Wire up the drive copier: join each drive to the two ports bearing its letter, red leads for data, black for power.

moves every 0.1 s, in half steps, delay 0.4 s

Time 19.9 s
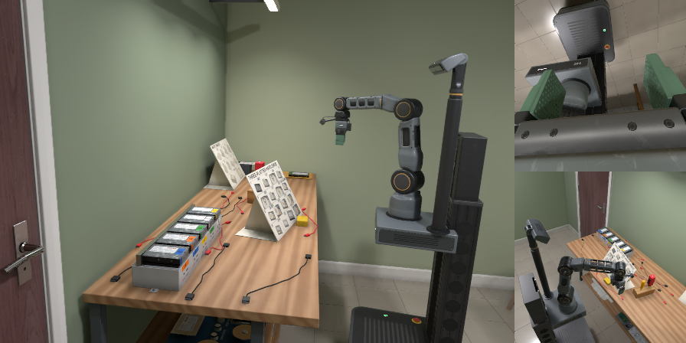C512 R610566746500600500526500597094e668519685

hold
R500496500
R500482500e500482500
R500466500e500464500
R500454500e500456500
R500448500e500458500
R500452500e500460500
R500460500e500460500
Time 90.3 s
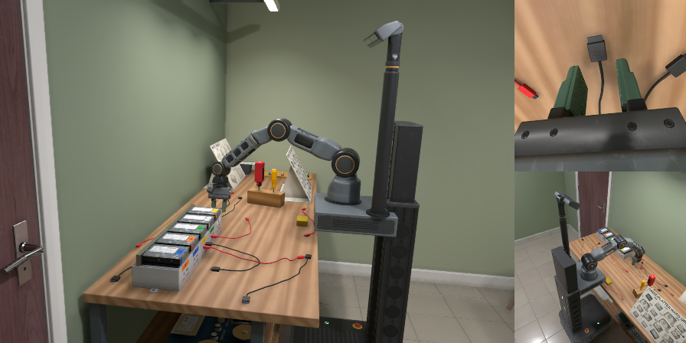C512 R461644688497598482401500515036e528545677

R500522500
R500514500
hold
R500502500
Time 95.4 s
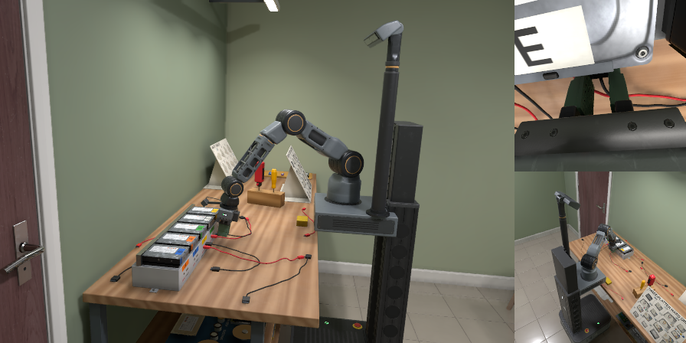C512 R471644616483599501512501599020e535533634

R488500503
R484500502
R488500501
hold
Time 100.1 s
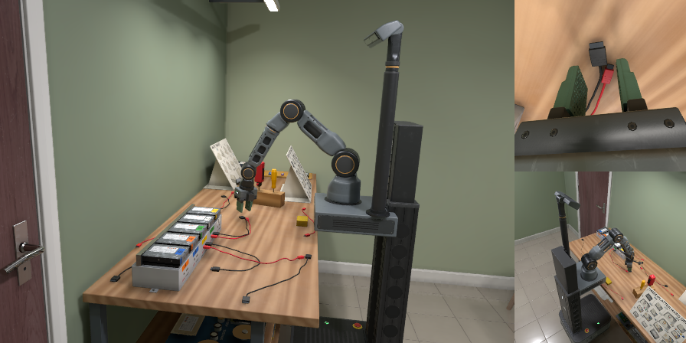C512 R490643695490599514580500559037e541524673

R493508505500502500500
R489516511500504500500
R488524515500504500500
R488530513500504500500
R493532509
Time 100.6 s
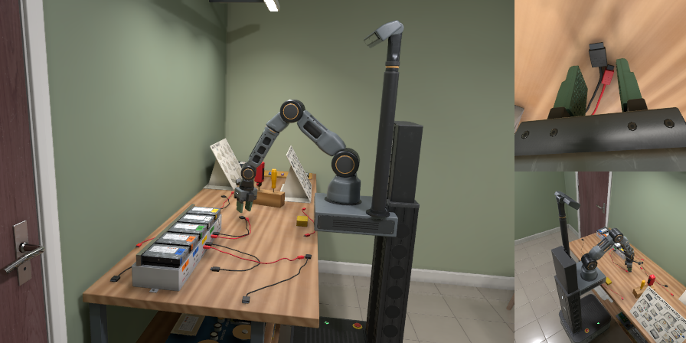C512 R490644695490599514580500559033e540525674

R495524506
R498514502
R502506496
R505502493
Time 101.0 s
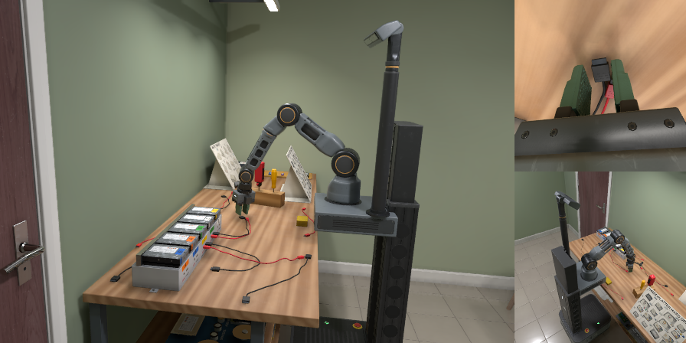C512 R487649697491599514582500557027e536530676

R507500489
R510500485
R512500483
R510500485
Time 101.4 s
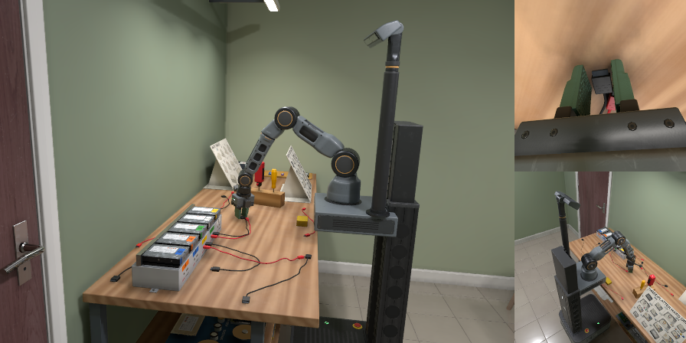C512 R487652697491599514582500557027e535531676

R507502489
R505504494
hold
hold
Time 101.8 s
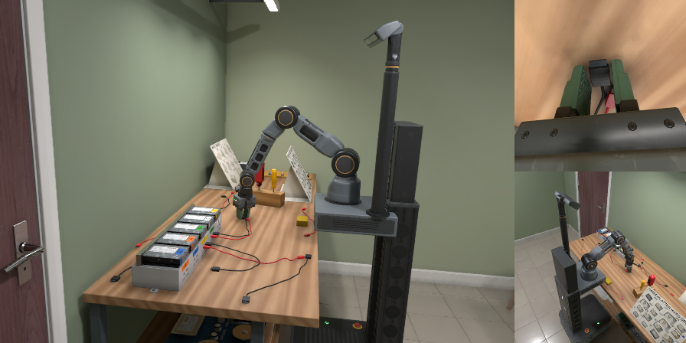C512 R489652694490599514582500557027e536530674

R500502498500500500473
hold
hold
hold
hold
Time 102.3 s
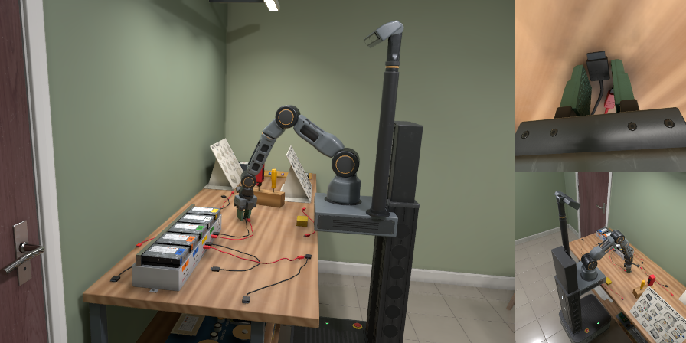C512 R490652693490599514582500557027e536530674

hold
R500502500
hold
hold
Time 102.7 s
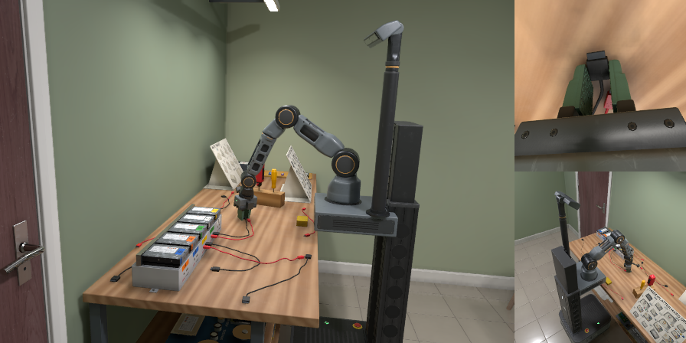C512 R490652693490598514582500557021e536530674

R500490500
R500476498
R499454490500498500500
R499436476500494500500
R496434443500488500500
R494442413500482500500
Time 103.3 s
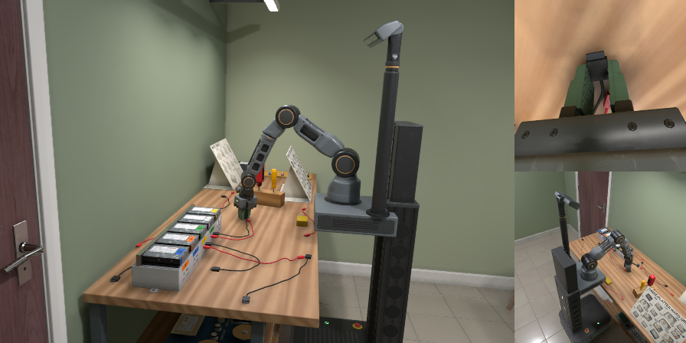C512 R490651693490598514582500557020e537528673

R490456394500478500500
R491468386500476500500
R491480382498472500500
R489486380498470500500
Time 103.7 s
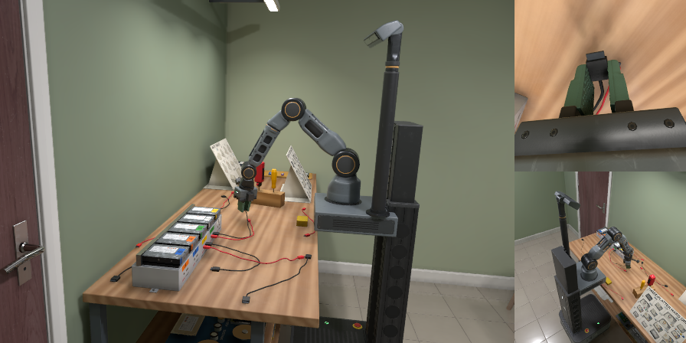C512 R490638684489598514578500562020e544519666

R489486380500470500500
R489486380500470500500
R491488380498470500500
R489490380498468500500
